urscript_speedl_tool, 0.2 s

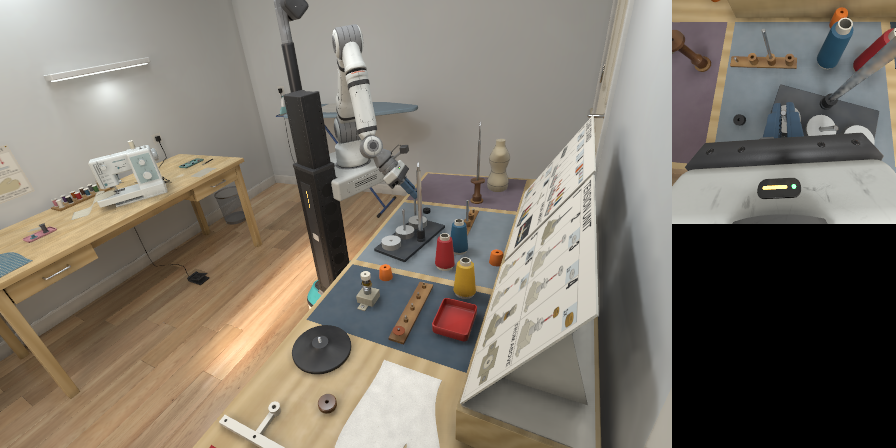R 197 556 1149, 60 76 -25, -39 0 -92, 7. Base. Camera 1493, -7 48 87, 99 15 0

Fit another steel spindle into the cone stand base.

speedl(in_tool([-0.017, -0.002, 0.049, 0.00, 0.00, 0.00]), a=5)
rq_move(255)
set_base([0.000, 0.000, 0.00])
